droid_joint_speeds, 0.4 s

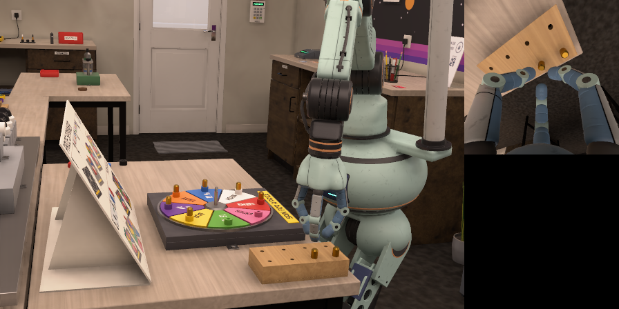R joints -38 46 78 -6 51 -57, 457 371 91, 0 0 -100, -15 99 0, 21, tips 0 -18 146, 16 10 146, -16 9 147. Torso joints 283. Base. Camera 1178 1100 500, -56 -79 -26, -82 57 5

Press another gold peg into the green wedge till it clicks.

[0.00, 0.05, 0.00, 0.00, -0.05, 0.00, 0.85, 0.000, 0.000, 0.000, 0.000, 0.000, 0.000, 0.000, 0.000, 0.000, 0.000, 0.000, 0.000, 0.000]
